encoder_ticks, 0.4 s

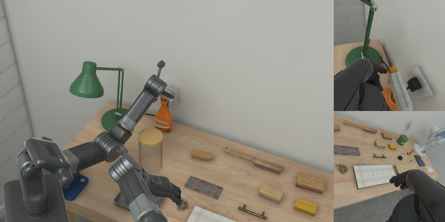R joints 133 22 -92 118 -88 87 -84, 364 -8 287, 0 0 -100, 100 0 0, 96, tips 15 -12 123, 21 106 124, 4 106 125, -13 107 122, -28 104 102. L joints 66 28 4 65 -24 -103 112, 581 603 207, 64 24 -73, 61 -73 29, 72, tips 15 12 123, 15 -106 124, 6 -44 75, -10 -40 66, -21 -39 60. Torso joints 298. Camera 68 -863 1409, 27 72 -64, 94 -33 2
3556,2299,996,3390,1049,3043,1090,96,15,-12,123,21,106,124,4,106,125,-13,107,122,-28,104,102,2799,2371,2099,2783,1780,873,3325,72,15,12,123,15,-106,124,6,-44,75,-10,-40,66,-21,-39,60,298

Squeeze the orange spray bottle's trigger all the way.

3556,2299,996,3390,1049,3043,1090,96,15,-12,123,21,106,124,4,106,125,-13,107,122,-28,104,102,2807,2364,2097,2721,1777,926,3350,72,15,12,123,16,-106,124,6,-43,75,-10,-40,66,-21,-39,60,298
